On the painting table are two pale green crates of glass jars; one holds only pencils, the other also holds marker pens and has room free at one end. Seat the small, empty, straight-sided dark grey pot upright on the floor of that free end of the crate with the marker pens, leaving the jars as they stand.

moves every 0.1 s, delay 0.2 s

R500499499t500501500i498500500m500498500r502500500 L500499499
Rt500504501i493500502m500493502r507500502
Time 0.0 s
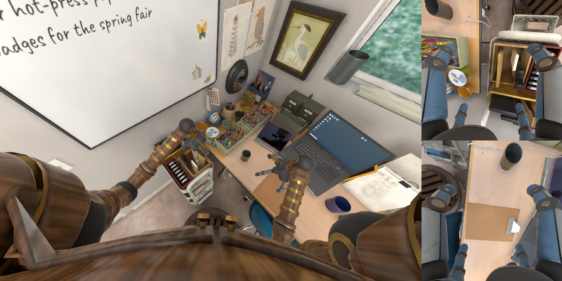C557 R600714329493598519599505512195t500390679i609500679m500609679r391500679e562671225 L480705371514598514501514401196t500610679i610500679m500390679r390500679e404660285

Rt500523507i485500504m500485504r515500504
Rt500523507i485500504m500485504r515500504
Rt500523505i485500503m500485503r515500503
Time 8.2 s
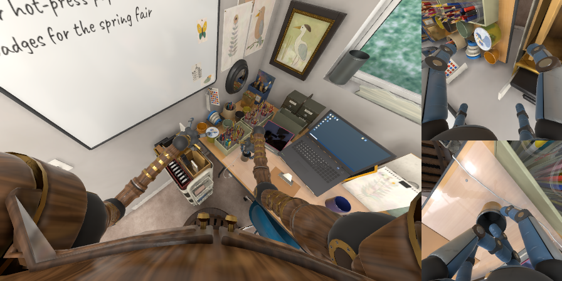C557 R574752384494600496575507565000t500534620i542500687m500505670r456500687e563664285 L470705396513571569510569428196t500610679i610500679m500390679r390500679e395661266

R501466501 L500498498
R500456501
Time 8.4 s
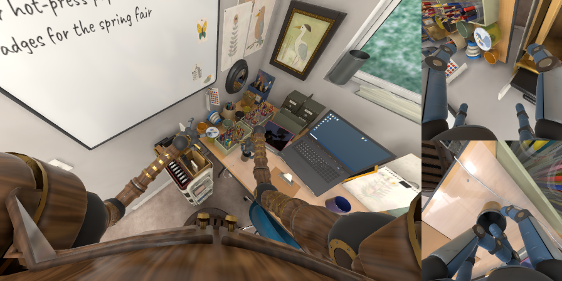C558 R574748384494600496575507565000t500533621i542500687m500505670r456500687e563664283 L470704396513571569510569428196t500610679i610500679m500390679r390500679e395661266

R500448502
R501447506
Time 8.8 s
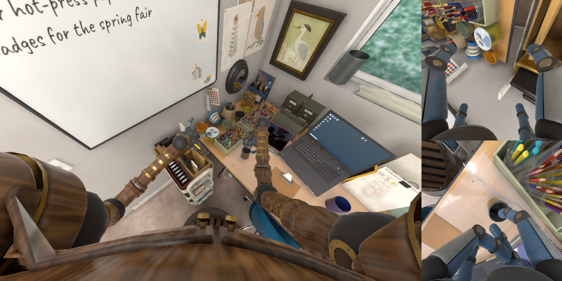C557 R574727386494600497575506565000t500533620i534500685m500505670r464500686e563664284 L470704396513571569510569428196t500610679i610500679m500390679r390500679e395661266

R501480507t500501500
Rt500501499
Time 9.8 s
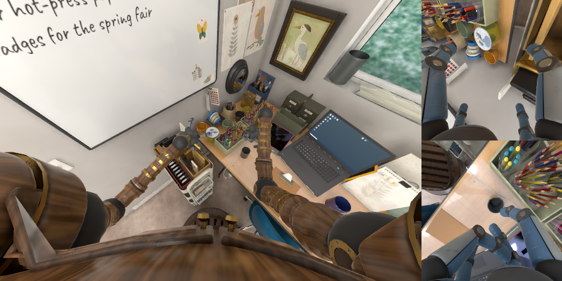C557 R574716389494600496575507565000t500533621i542500684m500505669r456500685e563662289 L470704396513571569510569428196t500610679i610500679m500390679r390500679e395661266

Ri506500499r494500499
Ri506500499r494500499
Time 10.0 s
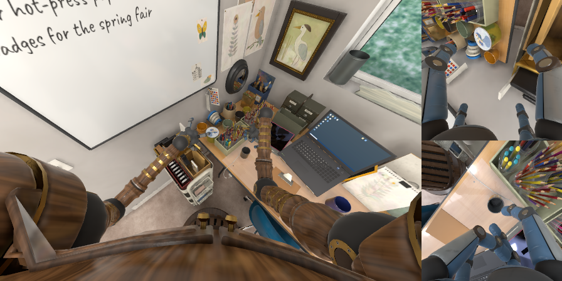C557 R574716389494600496575507565000t500533621i545500684m500505669r453500684e563662289 L470704396513571569510569428196t500610679i610500679m500390679r390500679e395661266

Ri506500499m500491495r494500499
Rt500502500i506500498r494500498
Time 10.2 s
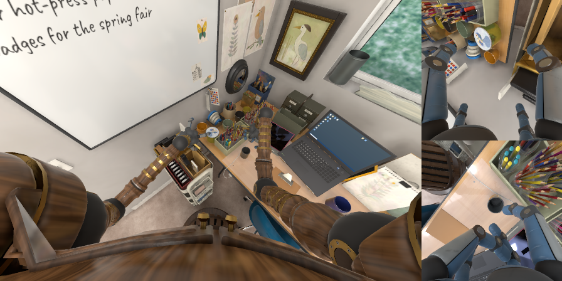C557 R574716389494600496575507565000t500533620i549500683m500504669r449500683e563662289 L470704396513571569510569428196t500610679i610500679m500390679r390500679e395661266

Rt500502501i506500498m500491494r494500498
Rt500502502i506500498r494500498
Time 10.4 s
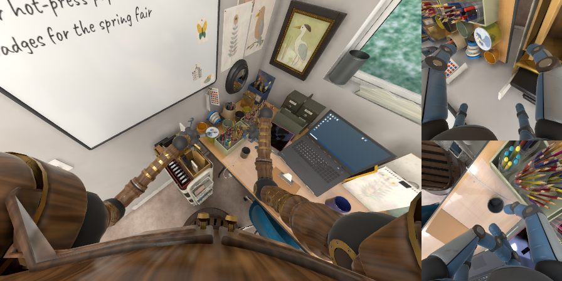C557 R574716389494600496575507565000t500533620i552500682m500504669r446500682e563662289 L470704396513571569510569428196t500610679i610500679m500390679r390500679e395661266

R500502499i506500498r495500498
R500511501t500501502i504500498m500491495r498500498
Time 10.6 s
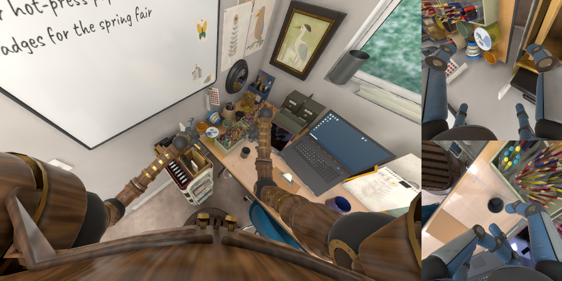C557 R574716389494600496575507565000t500533620i556500681m500504669r442500681e563662289 L470704396513571569510569428196t500610679i610500679m500390679r390500679e395661266

R500523503m500491495
R500535505
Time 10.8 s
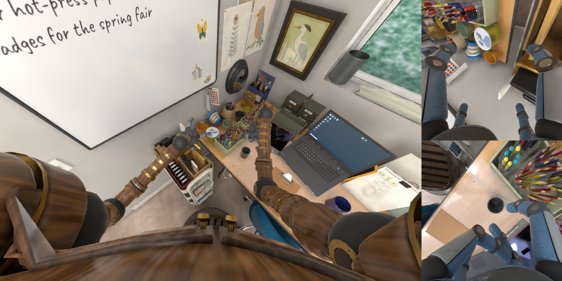C557 R574719389494600496575507565000t500534619i559500679m500504669r440500680e563662289 L470704396513571569510569428196t500610679i610500679m500390679r390500679e395661266

R500543505m500491495
R500547503
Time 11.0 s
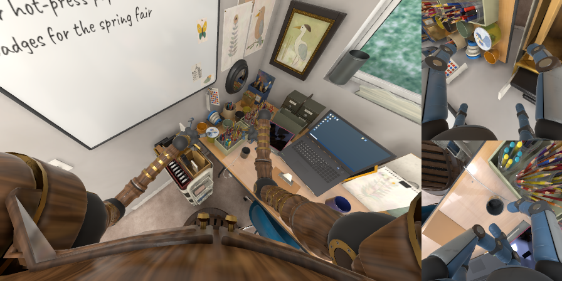C557 R574726390494600495575508565000t500533619i560500679m500504669r440500679e563661290 L470704396513571569510569428196t500610679i610500679m500390679r390500679e395661266

R500545501
R500537500
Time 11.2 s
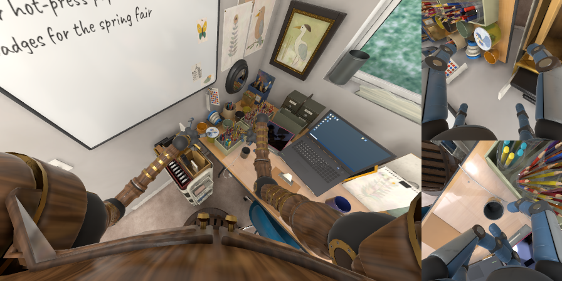C557 R574737391494600495575508565000t500533620i560500679m500504669r440500679e563661291 L470704396513571569510569428196t500610679i610500679m500390679r390500679e395661266

R500528499
R500520499
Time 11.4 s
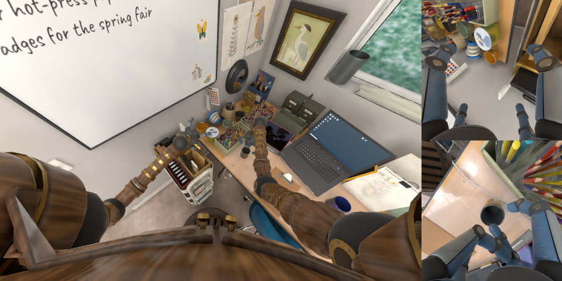C557 R573746391494600495575508565000t500533619i560500679m500504669r440500679e564660292 L470704396513571569510569428196t500610679i610500679m500390679r390500679e395661266

R500514499
R500508499
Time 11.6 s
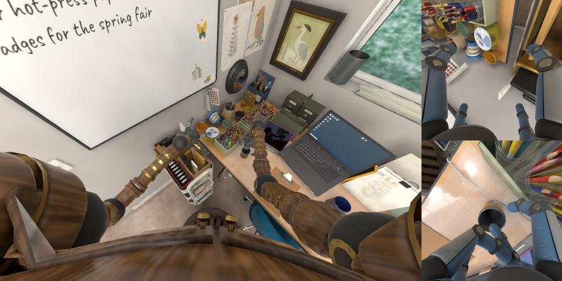C557 R573751391494600495575508565000t500534619i560500679m500504669r440500679e564660293 L470704396513571569510569428196t500610679i610500679m500390679r390500679e395661266

R501504499
hold
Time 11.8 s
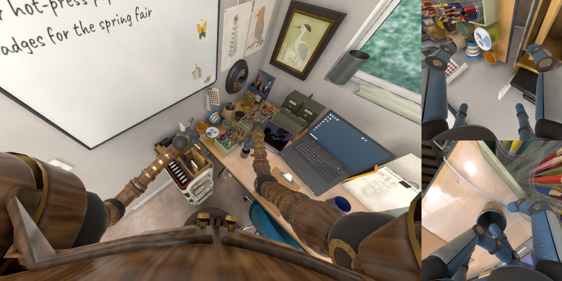C557 R573753391494600495575507565000t500533620i560500679m500504669r440500679e564660293 L470704396513571569510569428196t500610679i610500679m500390679r390500679e395661266

hold
hold
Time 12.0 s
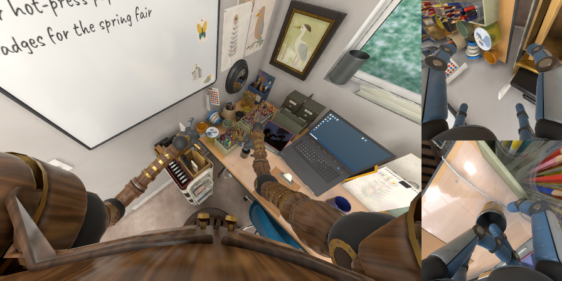C557 R574754391494600496575507565000t500533620i560500679m500504669r440500679e564660293 L470704396513571569510569428196t500610679i610500679m500390679r390500679e395661266

hold
Ri493500502r508500501
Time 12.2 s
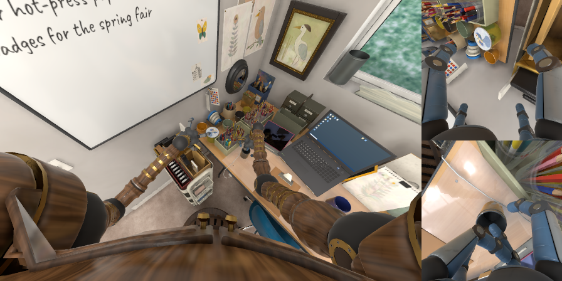C557 R574754391494600496575507565000t500534619i560500679m500504669r440500679e564660293 L470704396513571569510569428196t500610679i610500679m500390679r390500679e395661266

Ri494500502r506500502
Ri494500502r506500502
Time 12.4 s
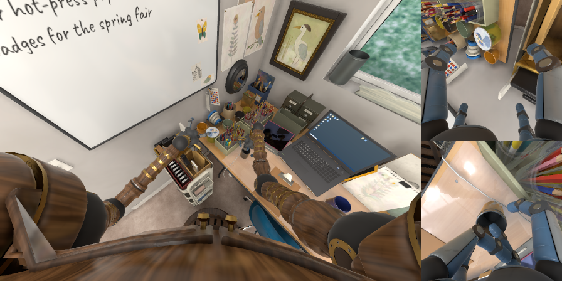C557 R574754391494600496575507565000t500534619i559500679m500504669r442500679e564660293 L470704396513571569510569428196t500610679i610500679m500390679r390500679e395661266

R500499499i494500502r506500502
Ri494500502r506500502
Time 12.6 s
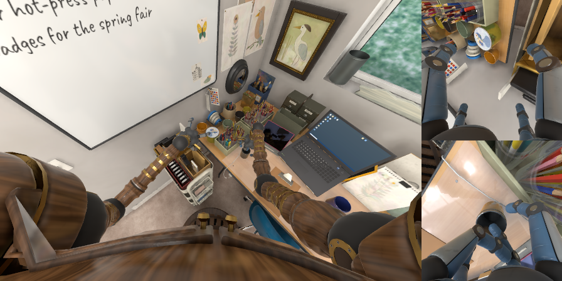C557 R574754391494600496575507565000t500533620i554500681m500504669r446500681e564660293 L470704396513571569510569428196t500610679i610500679m500390679r390500679e395661266

Ri494500501r506500501
Ri494500501r506500501
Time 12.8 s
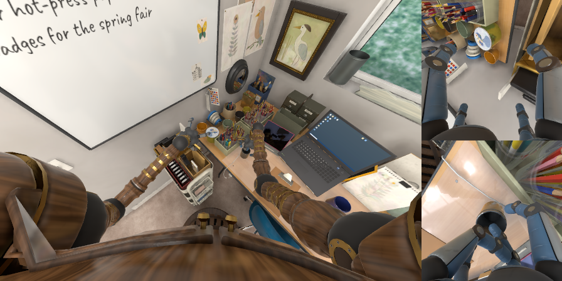C557 R574754391494600496575507565000t500533619i551500682m500504669r450500682e564660293 L470704396513571569510569428196t500610679i610500679m500390679r390500679e395661266

Ri494500501r506500501
Ri494500501r506500501
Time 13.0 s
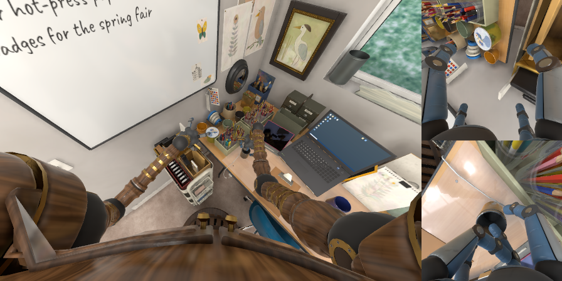C557 R574754391494600496575507565000t500534619i547500683m500504669r453500683e564660293 L470704396513571569510569428196t500610679i610500679m500390679r390500679e395661266

Ri494500501r506500501
Ri494500501r506500501
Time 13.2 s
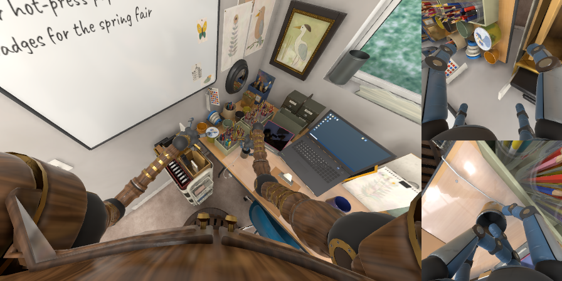C557 R574754391494600496575507565000t500533620i544500684m500504669r456500684e564660293 L470704396513571569510569428196t500610679i610500679m500390679r390500679e395661266

Ri494500501r506500501
hold
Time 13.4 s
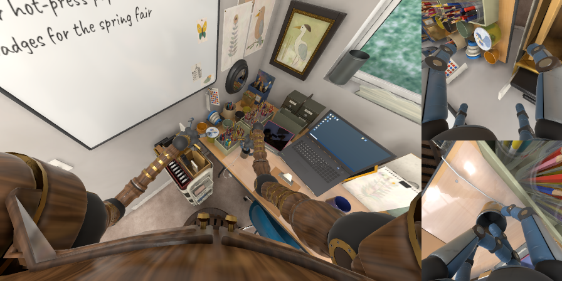C557 R574753391494600496575507565000t500533620i543500685m500504669r457500685e564660293 L470704396513571569510569428196t500610679i610500679m500390679r390500679e395661266

Ri493500500r507499500
Ri492500499r509499499
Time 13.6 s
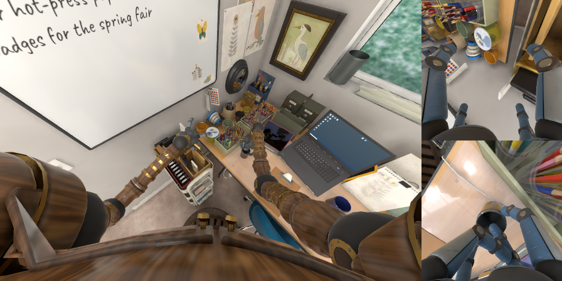C557 R574753392494600496575507565000t500534619i542500686m500504669r456500686e564660293 L470704396513571569510569428196t500610679i610500679m500390679r390500679e395661266

hold
hold
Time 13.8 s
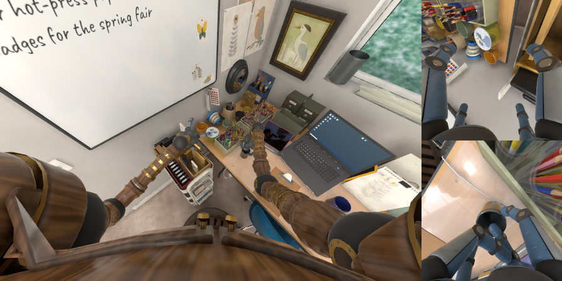C557 R574753392494600496575507565000t500534619i542500687m500504669r457500687e564660293 L470704396513571569510569428196t500610679i610500679m500390679r390500679e395661266

R500495499
R500489499
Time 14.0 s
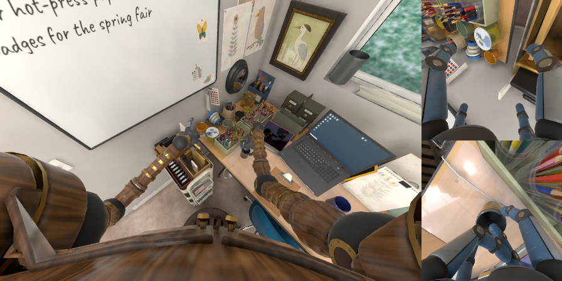C557 R574753392494600496575507565000t500533620i542500687m500504669r457500687e564660293 L470704396513571569510569428196t500610679i610500679m500390679r390500679e395661266

R500478499
R500468499
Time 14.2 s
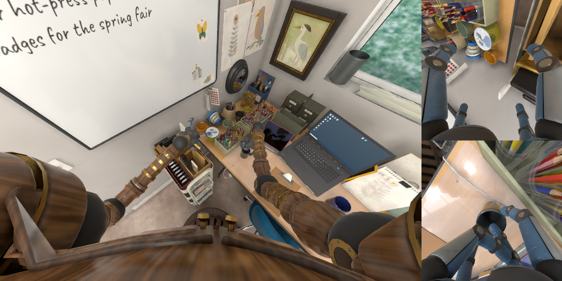C557 R573751391494600496575507565000t500534619i542500687m500504669r457499687e564660292 L470704396513571569510569428196t500610679i610500679m500390679r390500679e395661266

R500458499
R500451500
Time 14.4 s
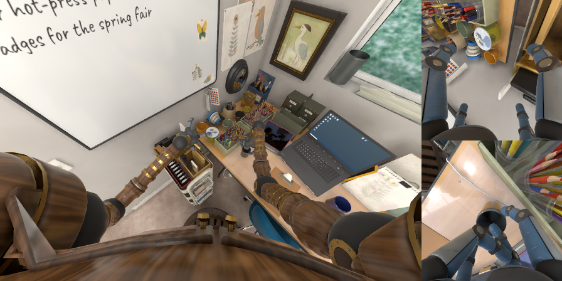C558 R573744391494600496575507565000t500534619i542500687m500504669r457499687e563661291 L470704396513571569510569428196t500610679i610500679m500390679r390500679e395661266

R500448502
R501449504
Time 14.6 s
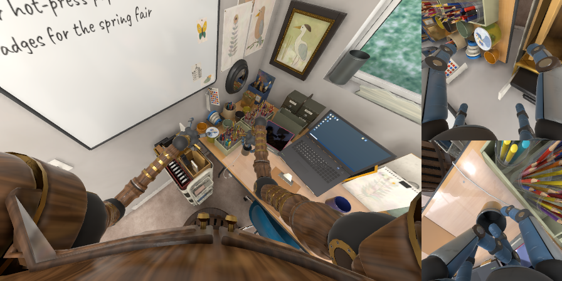C557 R573734392494600497575506565000t500533620i542500687m500504669r457499687e563661290 L470704396513571569510569428196t500610679i610500679m500390679r390500679e395661266

R501450508
R502451514
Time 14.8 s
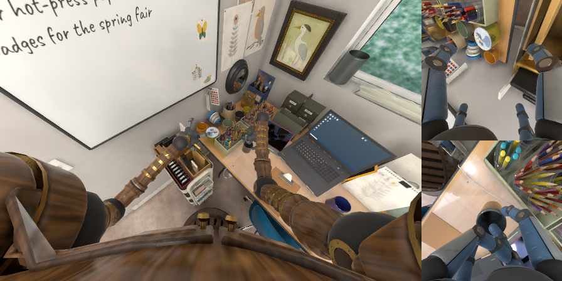C557 R573723392494600497575506565000t500533619i542500687m500504669r457499687e563661291 L470704396513571569510569428196t500610679i610500679m500390679r390500679e395661266

R502458525
R503466535
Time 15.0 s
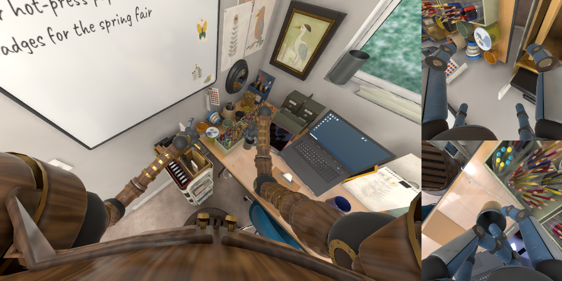C557 R573713395494600497575506565000t500534619i542500687m500504669r457499687e563659295 L470704396513571569510569428196t500610679i610500679m500390679r390500679e395661266

R504478543
R504487547
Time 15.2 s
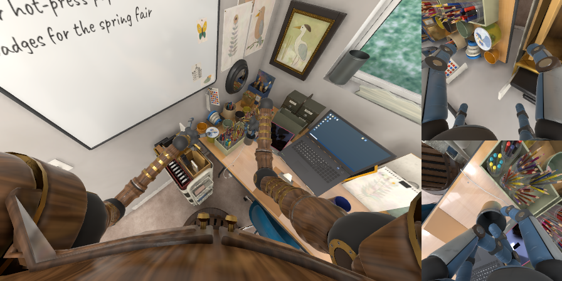C557 R574705403494600496575507565000t500534619i542500687m500504669r457499687e564653304 L470704396513571569510569428196t500610679i610500679m500390679r390500679e395661266

R503493548500500499500
R503496546
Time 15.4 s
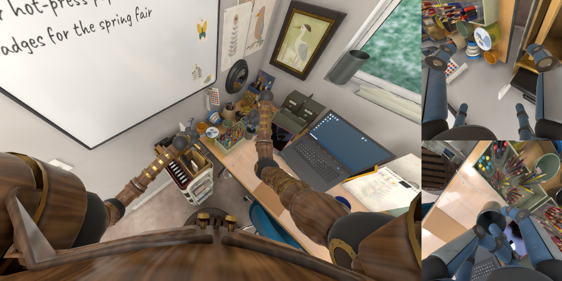C558 R575703413494600495575508565000t500533620i542500687m500504669r457499687e565645314 L470704396513571569510569428196t500610679i610500679m500390679r390500679e395661266

R503498541
R503498535
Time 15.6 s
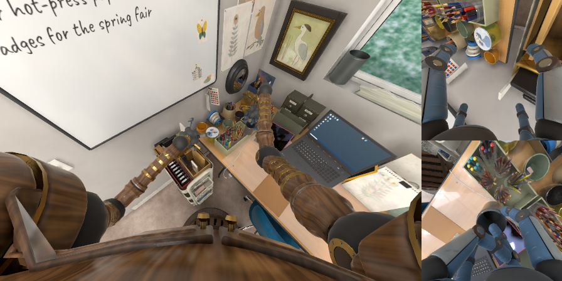C558 R575703424495600494575508565000t500534619i542500687m500504669r457499687e565635324 L470704396513571569510569428196t500610679i610500679m500390679r390500679e395661265

R503498527
R502498519
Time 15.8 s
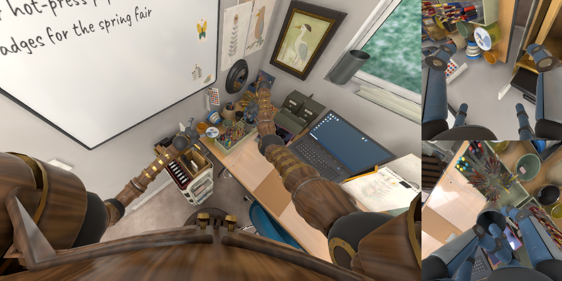C558 R576703432495600494575508565000t500534619i542500687m500504669r457499687e567625332 L470704396513571569510569428196t500610679i610500679m500390679r390500679e395661265

R501499512
R501498506
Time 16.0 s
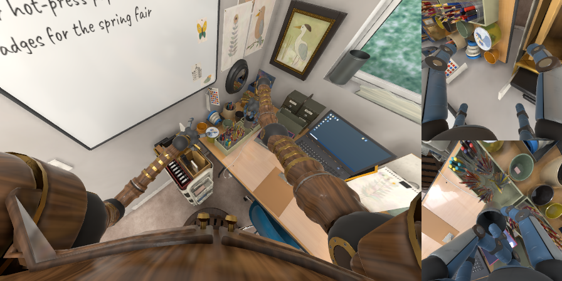C558 R576703437495600494575508565000t500533619i542500687m500504669r457499687e568616337 L470704396513571569510569428196t500610679i610500679m500390679r390500679e395661265

hold
hold
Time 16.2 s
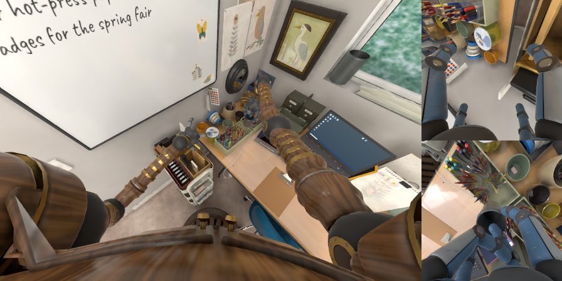C558 R576703439495600495575507565000t500533619i542500687m500504669r457499687e569612340 L470704396513571569510569428196t500610679i610500679m500390679r390500679e395661265

hold
R500498497
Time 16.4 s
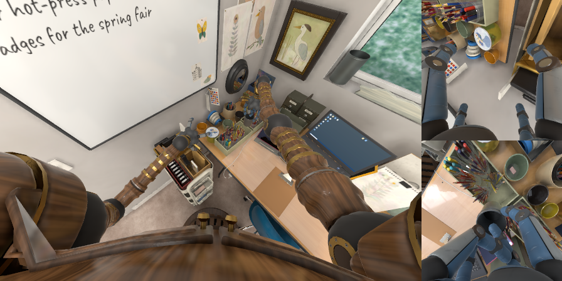C558 R576703439495600495575507565000t500534619i542500687m500504669r457499687e569612340 L470704396513571569510569428196t500610679i610500679m500390679r390500679e395661265

hold
hold
